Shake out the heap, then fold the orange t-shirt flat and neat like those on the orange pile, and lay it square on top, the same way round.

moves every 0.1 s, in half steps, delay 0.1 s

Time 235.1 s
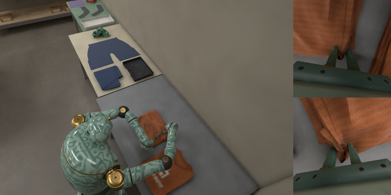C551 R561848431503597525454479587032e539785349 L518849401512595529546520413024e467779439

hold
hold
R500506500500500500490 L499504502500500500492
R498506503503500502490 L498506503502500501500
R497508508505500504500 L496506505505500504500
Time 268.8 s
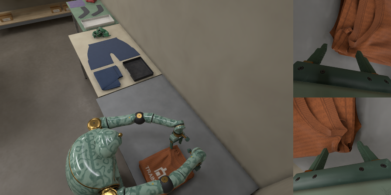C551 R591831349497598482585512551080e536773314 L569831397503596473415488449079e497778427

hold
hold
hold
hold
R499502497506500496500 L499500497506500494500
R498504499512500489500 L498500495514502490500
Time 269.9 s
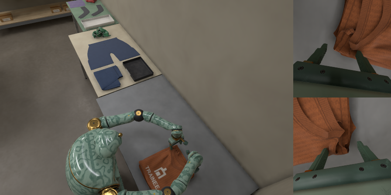C551 R592833349510599494586494551080e538772299 L569833395513598488414505449079e496776430

R501510503506498494500 L502510501508500494500
R506504502505500498500 L506506502505500498500
R508502503 L507502505
R507500505 L507498505
R507498505 L507498505
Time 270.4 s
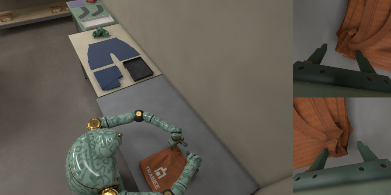C551 R593835350513599498585490551080e538774297 L571835396516598494414511449079e496776430

R509498505 L509498505
R507500505 L507498505
R504498501
L500500500
R500498500
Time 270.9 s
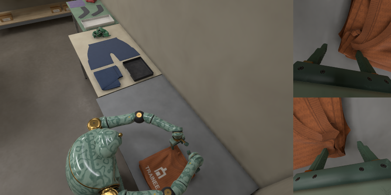C551 R595835351513599498585490551080e538774299 L573835397516598493414511449079e497776428

hold
hold
R501500503 L502500501
R503502503499500497500 L504504501
R505504504 L506506502
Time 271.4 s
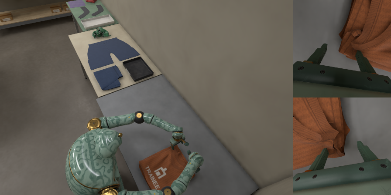C551 R596835351513599498585489551080e538775300 L573835397516598493414511449079e497777427

R507502505 L507502505
R509500505 L507500505
R509500505 L507498505
R507500505 L507498505
R507498505 L507498505
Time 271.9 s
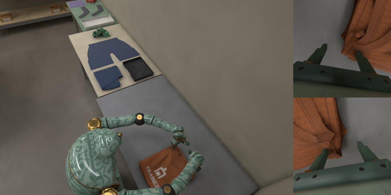C551 R598836353514599498585489551080e538776304 L575836398516599493414510449079e497778424

R507498505 L507500505
R507500505 L507500505
hold
R502498501
L500498500
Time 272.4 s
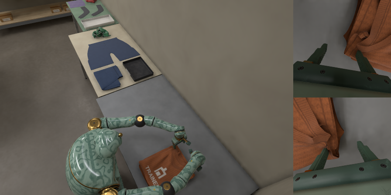C551 R600836354514599498585489551080e538777307 L577836400516599493414510449079e498779421

hold
hold
R498498499 L498498499
hold
R498490499 L498490499
R498478499499500502500 L500478500498498499500
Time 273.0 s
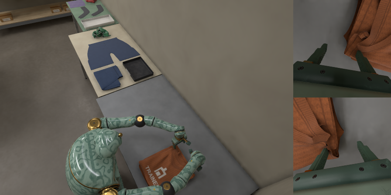C551 R600836354514599498585489551080e538777307 L577836400516598494414511449079e498779421

R495474496 L496474499
R489478494 L489478496
R484484492 L482484491
R479490488 L477490488
R475496487 L475496487
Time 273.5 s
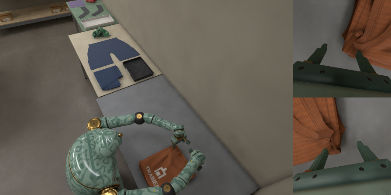C551 R598830352513599497585490551080e538773305 L575831398517598493415511449079e497775424

R477500488 L478502486
R482508491 L483510490
R489520494 L489520494
R494520498 L493520495
R496510499 L496510499
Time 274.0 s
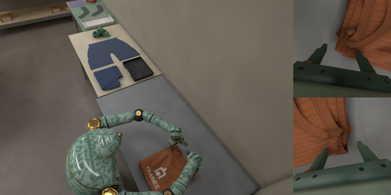C551 R593833350513599498585490551080e538773297 L570834395516598493415510449079e496775430

hold
R498498499
hold
R500502500 L500502500
R498504499 L498504499
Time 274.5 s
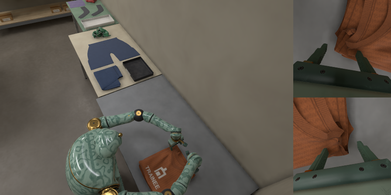C551 R593834350513599498585490551080e538773297 L570835396516598493415510449079e496776431

R498506499 L498506499
R500506500 L500508500
R500506500 L500508500
R498508499 L498508499502502501500
R498508499 L498506499
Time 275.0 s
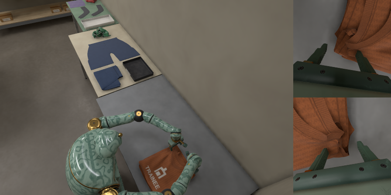C551 R593836350513599497585490551080e538774297 L570837396516598493415510449079e496777430

R500506500 L498508499
R500508500 L500508500
R498498499 L500496500
hold
hold
